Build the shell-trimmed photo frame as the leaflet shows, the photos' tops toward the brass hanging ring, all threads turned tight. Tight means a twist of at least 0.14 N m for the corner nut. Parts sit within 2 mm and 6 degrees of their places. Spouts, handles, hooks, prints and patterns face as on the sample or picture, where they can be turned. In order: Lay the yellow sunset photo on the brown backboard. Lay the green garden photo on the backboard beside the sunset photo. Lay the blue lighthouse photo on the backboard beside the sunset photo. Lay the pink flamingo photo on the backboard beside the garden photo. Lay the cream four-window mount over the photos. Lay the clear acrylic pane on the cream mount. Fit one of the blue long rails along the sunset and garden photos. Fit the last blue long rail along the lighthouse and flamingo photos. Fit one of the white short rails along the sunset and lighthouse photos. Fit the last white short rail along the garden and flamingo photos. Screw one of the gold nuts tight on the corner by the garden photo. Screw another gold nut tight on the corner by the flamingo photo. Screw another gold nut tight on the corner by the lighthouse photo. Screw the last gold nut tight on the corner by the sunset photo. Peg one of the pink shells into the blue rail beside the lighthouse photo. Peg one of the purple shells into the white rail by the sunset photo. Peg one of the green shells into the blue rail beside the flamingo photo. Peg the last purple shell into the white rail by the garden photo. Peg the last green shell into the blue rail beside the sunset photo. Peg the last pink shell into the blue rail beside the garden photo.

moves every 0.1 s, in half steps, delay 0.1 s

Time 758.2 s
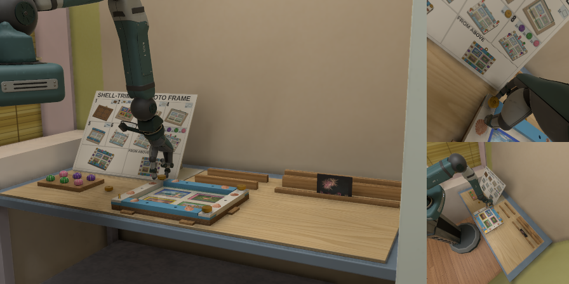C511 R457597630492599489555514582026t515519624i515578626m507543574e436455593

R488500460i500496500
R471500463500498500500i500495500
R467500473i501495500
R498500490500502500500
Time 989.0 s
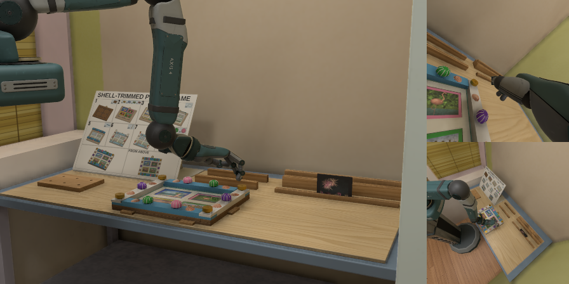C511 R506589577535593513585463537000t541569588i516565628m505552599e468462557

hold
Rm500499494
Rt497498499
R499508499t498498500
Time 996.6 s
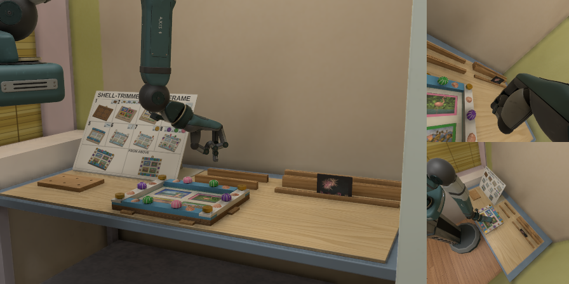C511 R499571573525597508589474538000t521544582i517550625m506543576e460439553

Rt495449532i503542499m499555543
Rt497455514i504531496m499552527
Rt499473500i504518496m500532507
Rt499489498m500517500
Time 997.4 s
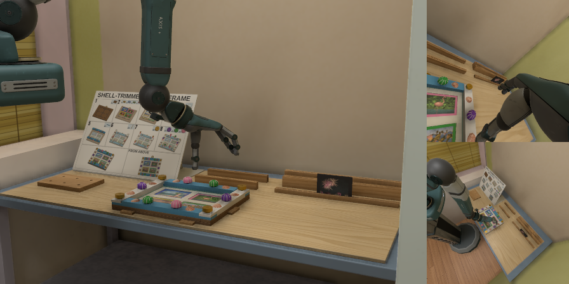C511 R499571573525597508589474538096t515488623i521605624m504606626e460439553

hold
hold
hold
hold
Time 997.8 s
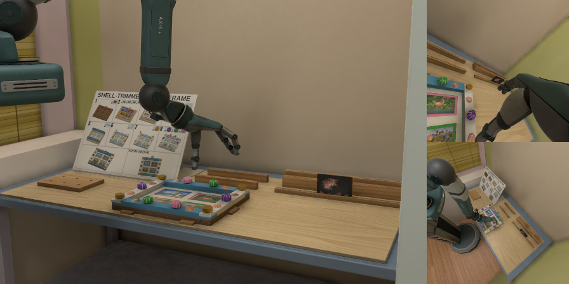C511 R499571573525597508589474538096t515488623i521605625m504606626e460439553

hold
hold
hold
hold
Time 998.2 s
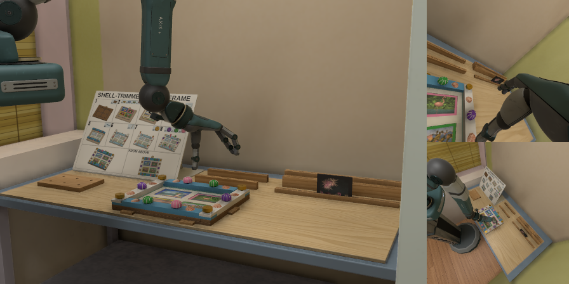C511 R499571573525597508589474538096t515488623i521605625m504606626e460439553

done
